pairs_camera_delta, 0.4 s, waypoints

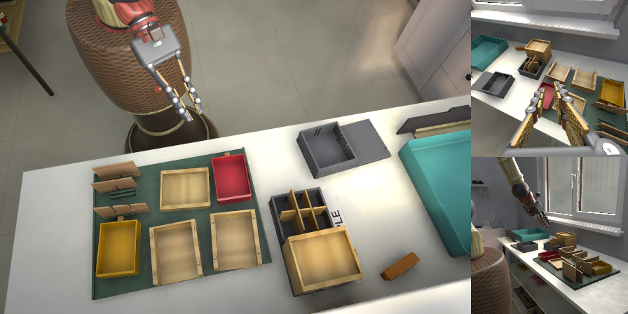R -102 -109 705, 44 83 33, -82 53 -24, 21. Camera 853, -1 -47 -88

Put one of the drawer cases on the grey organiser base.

position x=+23 y=+36 z=-6 rotation rx=+4.1 ry=+8.1 rz=+21.2 grip=-1
